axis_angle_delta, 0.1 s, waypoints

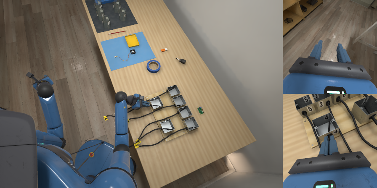R 553 -165 54, 36 -69 -63, -87 -49 4, 7. L 377 507 161, 35 74 -57, 91 -42 0, 48. Base. Camera 172 -225 1048, 40 12 -91, 41 -91 6

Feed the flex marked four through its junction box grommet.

right position: 0.1 -0.2 0.0; rotation: -0.85 -0.47 -0.24 0.5; gripper: 1.7
left position: 0.0 -0.1 0.1; rotation: -0.14 0.45 -0.88 0.9
base: 0.0 0.0 0.0
